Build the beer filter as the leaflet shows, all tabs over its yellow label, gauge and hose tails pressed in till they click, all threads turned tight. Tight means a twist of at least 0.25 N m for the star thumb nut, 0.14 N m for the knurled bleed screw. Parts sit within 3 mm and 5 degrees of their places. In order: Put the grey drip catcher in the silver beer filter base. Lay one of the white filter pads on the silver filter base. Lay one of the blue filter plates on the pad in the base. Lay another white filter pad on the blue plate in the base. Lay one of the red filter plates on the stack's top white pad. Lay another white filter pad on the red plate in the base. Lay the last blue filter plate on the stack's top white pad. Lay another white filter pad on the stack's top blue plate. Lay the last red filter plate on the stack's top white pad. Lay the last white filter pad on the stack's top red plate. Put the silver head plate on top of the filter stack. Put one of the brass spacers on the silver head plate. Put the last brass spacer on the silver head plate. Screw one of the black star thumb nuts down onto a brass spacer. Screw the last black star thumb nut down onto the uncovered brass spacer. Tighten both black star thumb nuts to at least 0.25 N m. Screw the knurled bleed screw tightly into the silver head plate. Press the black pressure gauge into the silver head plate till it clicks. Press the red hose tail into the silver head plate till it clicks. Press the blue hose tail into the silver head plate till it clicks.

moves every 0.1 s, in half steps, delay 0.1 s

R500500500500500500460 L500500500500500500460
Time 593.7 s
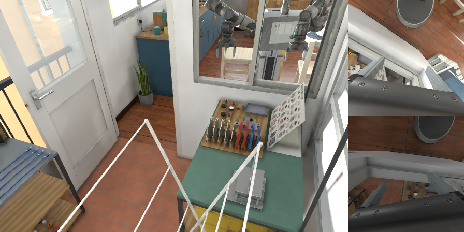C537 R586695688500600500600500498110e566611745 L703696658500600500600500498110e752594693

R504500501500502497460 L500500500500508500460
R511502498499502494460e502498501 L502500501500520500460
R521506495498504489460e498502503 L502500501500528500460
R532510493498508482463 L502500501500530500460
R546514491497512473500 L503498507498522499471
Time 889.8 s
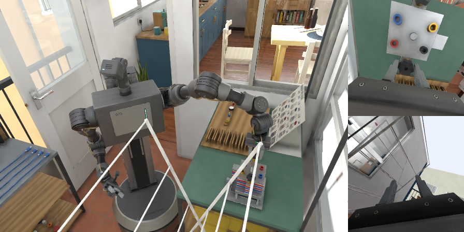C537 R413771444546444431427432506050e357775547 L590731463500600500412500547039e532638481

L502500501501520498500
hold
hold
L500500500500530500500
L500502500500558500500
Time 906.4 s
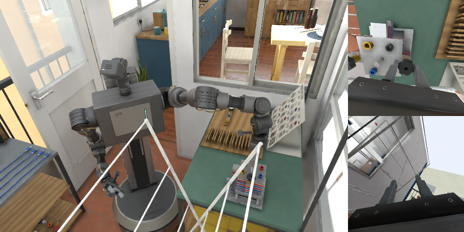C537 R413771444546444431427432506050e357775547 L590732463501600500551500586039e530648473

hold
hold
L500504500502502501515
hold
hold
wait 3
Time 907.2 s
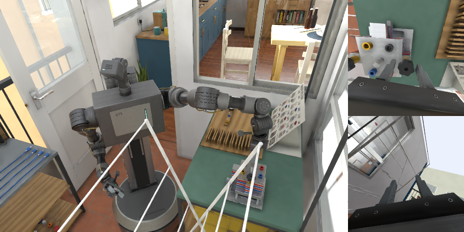C537 R413771444546444430427432506050e357775547 L590732463500600500551500586054e530648473

L499496502
L500486500
L500472503500498500492
L499458512500496500500e497462522
L497450525500490500500e493448531
L494456547500480500500e488452528
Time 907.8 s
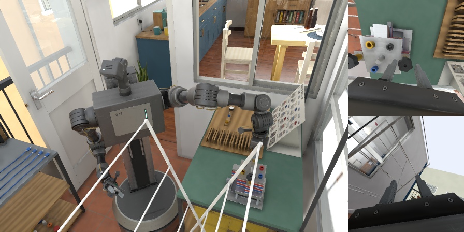C537 R413771444546444430427432506050e357775547 L590727464500600500550500586046e529644475

L491470565500472500500
L489486578500466500500
L489498585500464500500
L490500591500462500500
L490500591500462500500e503482517
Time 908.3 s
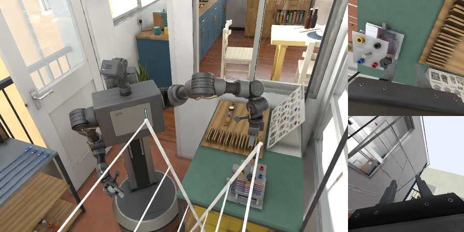C537 R413771444546444431427432506050e357775547 L587720484500600500523500597046e526634481

L490500588502462501500e506480519
L490500588502462501500
L491500586502460501500
L490500581500462500500
L490498581500462500500
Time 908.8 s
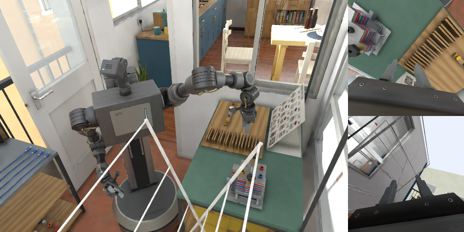C537 R413771444546444431427432506050e357774547 L585720508500600500486500599046e529630486

L490500581502462501500
L491500579502462501500e521488529
L491500579502462501500e522486535
L491500579502462501500e525488534
L491500582501462498500e527490534
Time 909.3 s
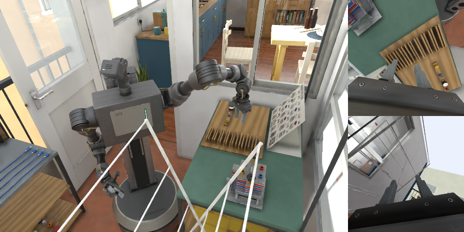C537 R413771444546444431427432506050e357775547 L582720527500600499455500589046e534627493

L491506579501462498500e531492539
L491514579502464501500e537500541
L491530579502466501500
L491546579500468500500
L491562579500470500500
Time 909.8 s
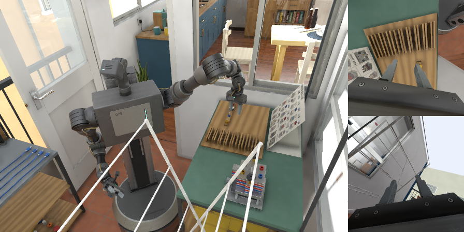C537 R413771444546444431427432506050e357775547 L579725551500600500425500567046e547628507

L491574579500472500500
L491576579503472500500
L492576577503472500500
L493574569500476500500e560546574
L493572559500480500500e552546573
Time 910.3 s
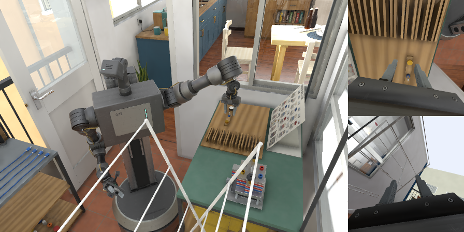C537 R413771444546444431427432506050e357775547 L577743570500600500412500547046e563638520

L495564543501486498500
L496552524501492498500
L498532510500496500500
L499514502
L498506499
